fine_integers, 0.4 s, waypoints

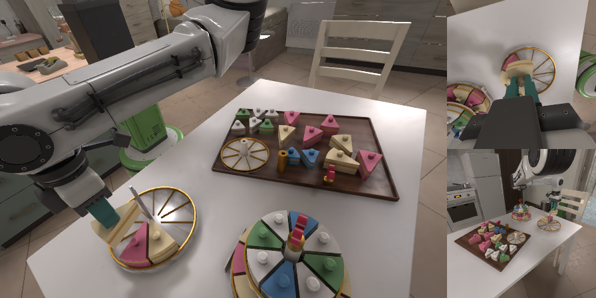R 572 -437 163, 0 0 -100, -100 3 0, 16. Base. Camera 894 -450 484, -50 56 -66, 80 60 -10
57232,-43717,16293,-21905,22512,33,1639,0,0,0

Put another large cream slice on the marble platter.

55483,-44294,12678,-21824,22616,33,1169,13,0,0
